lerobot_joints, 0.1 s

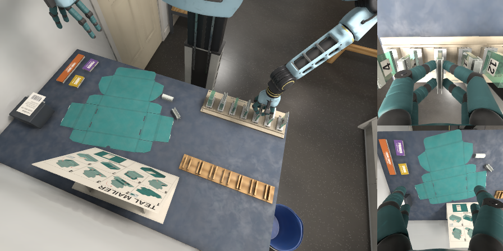R joints 89 93 -76 132 99 -100 -50, 333 -340 410, 0 0 -100, 0 100 0, 112, tips 19 -66 131, 19 66 131, -19 66 131, -19 -66 131. L joints 58 94 -118 125 -133 44 -41, 209 383 98, 0 2 -100, -2 -100 -2, 6, tips 19 10 130, 19 -12 131, -19 -11 131, -19 11 130. Torso joints 880. Base. Camera 742 207 830, -41 -14 -90, -35 94 2
{"right_j1.pos": 89.4, "right_j2.pos": 92.6, "right_j3.pos": -76.1, "right_j4.pos": 131.9, "right_j5.pos": 99.0, "right_j6.pos": -99.9, "right_j7.pos": -49.9, "right_grip.pos": 100, "right_thumb_x.pos": 18.6, "right_thumb_y.pos": -65.9, "right_thumb_z.pos": 131.1, "right_index_x.pos": 18.6, "right_index_y.pos": 65.8, "right_index_z.pos": 131.2, "right_middle_x.pos": -18.6, "right_middle_y.pos": 65.7, "right_middle_z.pos": 131.2, "right_ring_x.pos": -18.6, "right_ring_y.pos": -65.7, "right_ring_z.pos": 131.2, "left_j1.pos": 58.1, "left_j2.pos": 94.3, "left_j3.pos": -118.2, "left_j4.pos": 124.7, "left_j5.pos": -133.3, "left_j6.pos": 43.7, "left_j7.pos": -41.3, "left_grip.pos": 5, "left_thumb_x.pos": 18.6, "left_thumb_y.pos": 10.2, "left_thumb_z.pos": 129.8, "left_index_x.pos": 18.6, "left_index_y.pos": -11.9, "left_index_z.pos": 130.5, "left_middle_x.pos": -18.6, "left_middle_y.pos": -11.5, "left_middle_z.pos": 130.6, "left_ring_x.pos": -18.6, "left_ring_y.pos": 10.7, "left_ring_z.pos": 130.4, "t1.pos": 879.8, "forward.pos": 0.0, "left.pos": 0.0, "turn_left.pos": 0.0}

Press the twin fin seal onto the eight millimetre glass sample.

{"right_j1.pos": 89.4, "right_j2.pos": 92.3, "right_j3.pos": -76.1, "right_j4.pos": 131.9, "right_j5.pos": 99.1, "right_j6.pos": -100.0, "right_j7.pos": -49.6, "right_grip.pos": 100, "right_thumb_x.pos": 18.6, "right_thumb_y.pos": -65.8, "right_thumb_z.pos": 131.2, "right_index_x.pos": 18.6, "right_index_y.pos": 65.7, "right_index_z.pos": 131.2, "right_middle_x.pos": -18.6, "right_middle_y.pos": 65.7, "right_middle_z.pos": 131.2, "right_ring_x.pos": -18.6, "right_ring_y.pos": -65.7, "right_ring_z.pos": 131.2, "left_j1.pos": 57.4, "left_j2.pos": 92.6, "left_j3.pos": -118.8, "left_j4.pos": 122.9, "left_j5.pos": -134.2, "left_j6.pos": 42.3, "left_j7.pos": -40.2, "left_grip.pos": 0, "left_thumb_x.pos": 18.7, "left_thumb_y.pos": -11.9, "left_thumb_z.pos": 117.7, "left_index_x.pos": 18.6, "left_index_y.pos": 25.2, "left_index_z.pos": 103.2, "left_middle_x.pos": -18.6, "left_middle_y.pos": 26.5, "left_middle_z.pos": 102.7, "left_ring_x.pos": -18.6, "left_ring_y.pos": -25.3, "left_ring_z.pos": 104.4, "t1.pos": 879.5, "forward.pos": 0.1, "left.pos": -0.1, "turn_left.pos": 0.0}
